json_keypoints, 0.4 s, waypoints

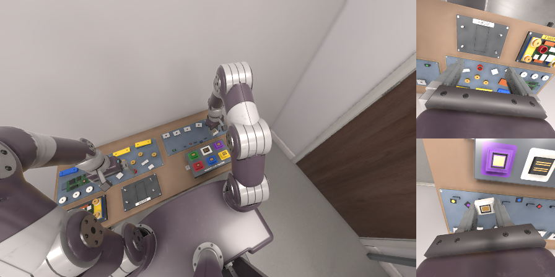R 444 -280 54, 1 0 -100, -28 96 -1, 39. L 332 219 164, 0 0 -100, 0 100 0, 94. Base. Camera 6 -31 743, 49 -24 -84, -43 -90 0
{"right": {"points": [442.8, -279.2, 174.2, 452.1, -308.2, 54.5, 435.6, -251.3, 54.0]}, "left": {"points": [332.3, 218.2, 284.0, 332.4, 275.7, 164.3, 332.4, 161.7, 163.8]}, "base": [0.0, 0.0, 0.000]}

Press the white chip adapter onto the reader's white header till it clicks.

{"right": {"points": [385.9, -216.6, 183.3, 387.7, -240.1, 63.2, 384.4, -192.1, 63.4]}, "left": {"points": [332.0, 218.3, 284.1, 332.3, 275.8, 164.3, 332.3, 161.8, 163.9]}}
